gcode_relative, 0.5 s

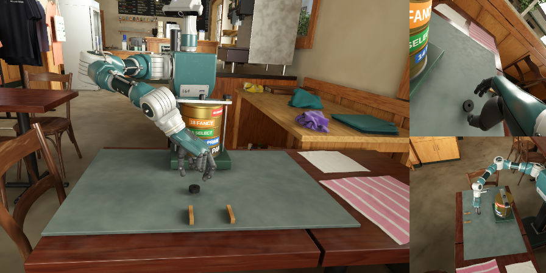R 625 -106 69, 0 -2 -100, 42 91 -1, 48, tips 15 15 124, 24 78 126, 6 78 126, -10 40 66, -21 39 59. Base. Camera 1266 -282 412, -90 28 -33, 28 96 6

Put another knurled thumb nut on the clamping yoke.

G91 G1 X1.6 Y1.9 Z-34.9 A0.0 B-0.2 C0.0 S35.9
M100 (thumb) 0.2 5.9 0.0
M100 (index) 0.0 -8.5 0.0
M100 (middle) 0.0 -7.0 0.0
